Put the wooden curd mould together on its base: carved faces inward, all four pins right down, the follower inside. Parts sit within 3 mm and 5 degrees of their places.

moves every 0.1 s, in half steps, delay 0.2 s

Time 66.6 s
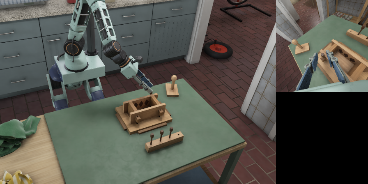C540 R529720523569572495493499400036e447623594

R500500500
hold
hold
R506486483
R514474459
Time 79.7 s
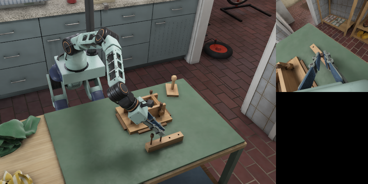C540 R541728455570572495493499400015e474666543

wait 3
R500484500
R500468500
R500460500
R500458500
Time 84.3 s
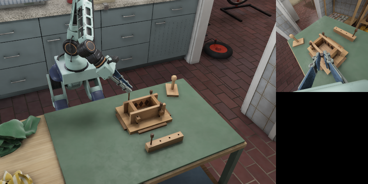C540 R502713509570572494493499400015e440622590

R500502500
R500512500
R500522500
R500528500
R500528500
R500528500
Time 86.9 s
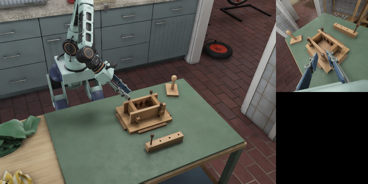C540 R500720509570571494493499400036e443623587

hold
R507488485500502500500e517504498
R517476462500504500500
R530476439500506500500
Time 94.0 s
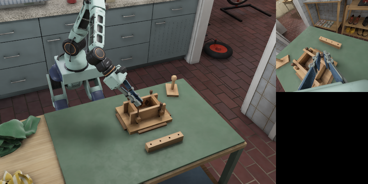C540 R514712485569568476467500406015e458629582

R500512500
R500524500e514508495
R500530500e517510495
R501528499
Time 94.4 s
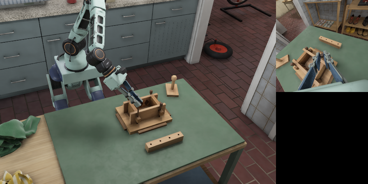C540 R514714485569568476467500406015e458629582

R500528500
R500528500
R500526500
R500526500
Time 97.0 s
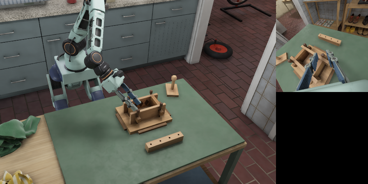C540 R511718486570568476467500406036e458630581

R523472530500490500500e490490521
R538470555500482503500e488488528
R553478574500476503500e486488529
R560486587500470503500e491492525
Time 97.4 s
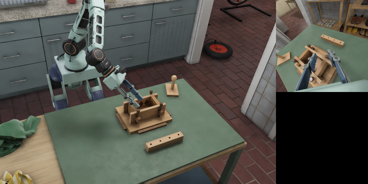C540 R514714490570568479471500404052e457629583

R561492588501468504500
R561496588501466504500
R560498587501464501500
R559500585501464501500
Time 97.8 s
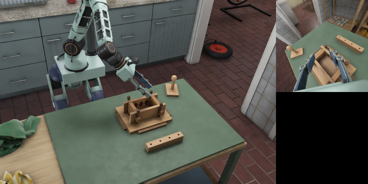C540 R528711509571570495494499400061e455627589

R559500585500464503500e525510509
R560502587498462504500e532512511
R561502588500464503500e531514509
R561504588500466503500e531514509
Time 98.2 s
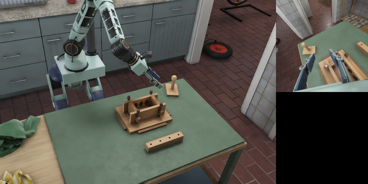C540 R543711530567572516524499403061e460628591

R561506588500468503500e532516511
R559510582500472503500e534518512
R553516574499478501500
R541520555500486500500
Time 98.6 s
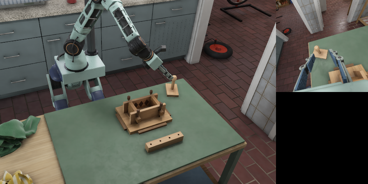C540 R555713546560574530545500410061e465631593

R527520535
R512516516501498499500
R504508504
hold
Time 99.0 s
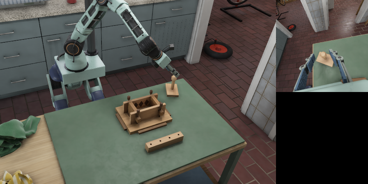C540 R563717557557574535552500415061e470634595

hold
hold
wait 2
R507522504
R513544507
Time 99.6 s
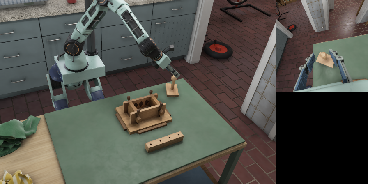C540 R564717557557574535553500415061e471634595

R515550507499500501500
R513540505497500500500
R508528506
R506514503500500500460
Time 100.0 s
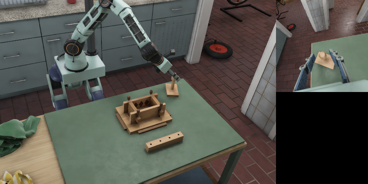C540 R566727558557575535553499415061e475637594

hold
R500504500
hold
hold
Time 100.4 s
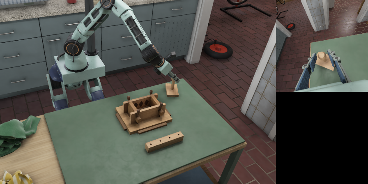C540 R567729558557575535553499415034e476638594

hold
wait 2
R500500500500500500490
hold
hold
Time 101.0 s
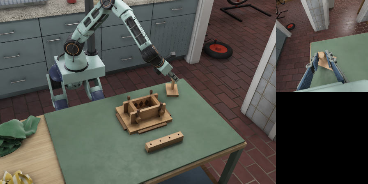C540 R567729558557575535553499415029e476638594

hold
hold
R500476500500502500500e491492511
R499448499500508500500e475480518
R496418496499518501500e454468524
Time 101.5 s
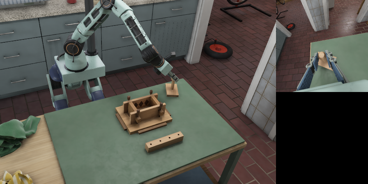C540 R567727558557575534552500415028e476638595

R493402487499526501500e441460528
R485396478499532501500
R478404468497536503500
R470418457500538503500
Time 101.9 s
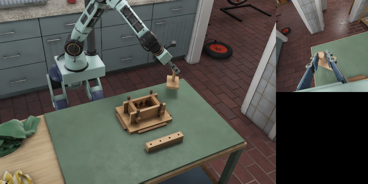C540 R565708556561576523536499407028e464630601

R463432447500538503500
R456448437500538503500
R454464434500536503500
R451478431500536503500e469490505
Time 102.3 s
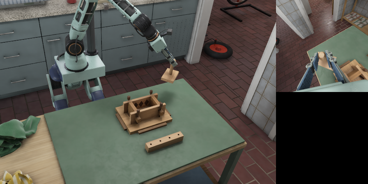C540 R558693546564577507511499401028e454625603

R448486428498538504500
R445494428498538504500
R443498422500538503500
R441502418501538504500
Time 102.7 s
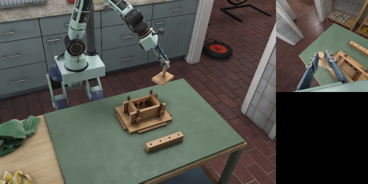C540 R545689529561578487480499402028e444622603

R439506415501536504500
R439514415500534503500
R441520423500530503500
R458526444500520503500
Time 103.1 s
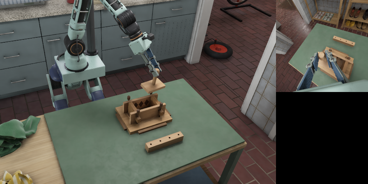C540 R532690512554580472455500411028e445622603

R477528467
R489522486500504500500
R497510497
R501504501
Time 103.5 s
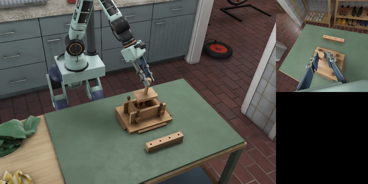C540 R525696503550580468447499416028e448623601

hold
hold
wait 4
R500518500
R500538500500498500500
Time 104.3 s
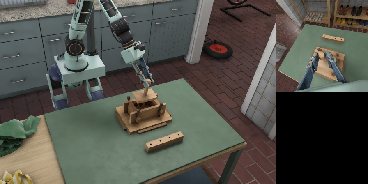C540 R525696503550580468446499416028e448623601

R501540499
R499530499
R500518500
R500512500
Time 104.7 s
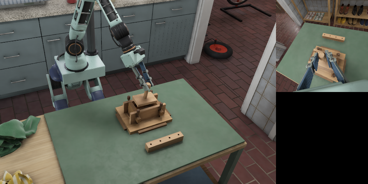C540 R525703503550580468447499415028e450624600

R504506499
R507502499
R501504501499500496500
R494508505495500491500
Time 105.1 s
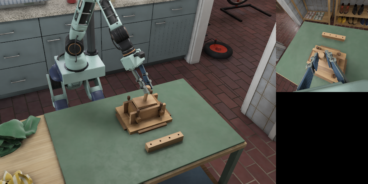C540 R526706503550580468447499415028e451624600

R490508507493500487500
R490508507495500489500
R491508503
R496506501
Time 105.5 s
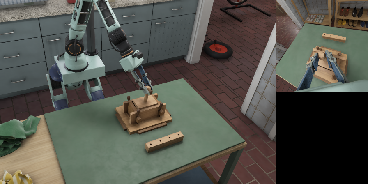C540 R525708504555576465447500415028e444622598

hold
hold
hold
R500512500
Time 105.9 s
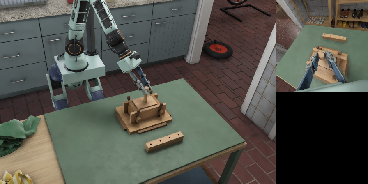C540 R524709504556575465447500415028e443622598

R500526500
R499532499
R499530501
R499528501
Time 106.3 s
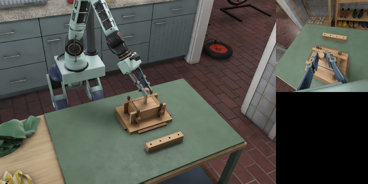C540 R524711504556575464447500415028e444622598

R500528500e517506498
R500528500e520508498
R500528500
R500520500
